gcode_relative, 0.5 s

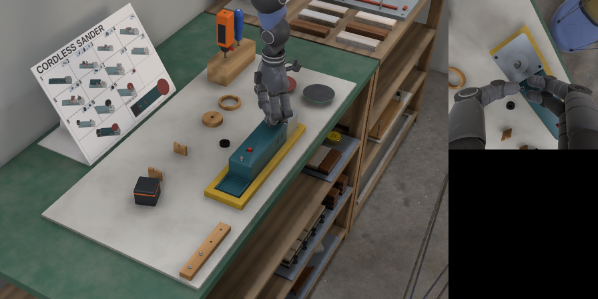R 597 -272 94, 0 0 -100, -56 83 -1, 11, tips 0 -18 159, 15 16 160, -15 16 160. Base. Camera 438 1167 1158, 15 -76 -63, -98 -19 0

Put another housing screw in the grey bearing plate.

G91 G1 X-0.3 Y0.0 Z11.5
